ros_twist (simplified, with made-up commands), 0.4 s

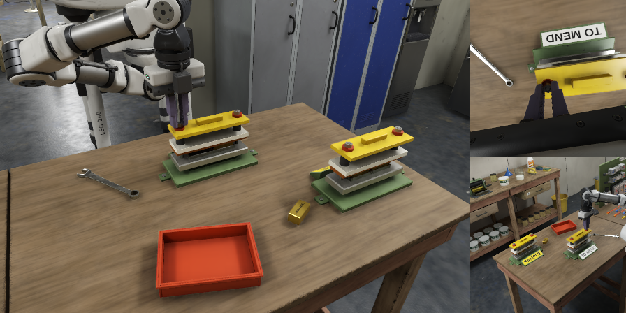R 619 -41 998, 1 0 -100, -8 100 0, 13. Base. Camera 1266 -254 1343, -74 40 -55, 47 88 1

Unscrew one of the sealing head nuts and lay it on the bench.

twist: {linear: {x: 0.001, y: 0.001, z: 0.001}, angular: {x: 0.00, y: 0.01, z: 1.28}}
gripper: {position: 0.008}
cmd_vel: {linear: {x: 0.000, y: 0.000}, angular: {z: 0.000}}
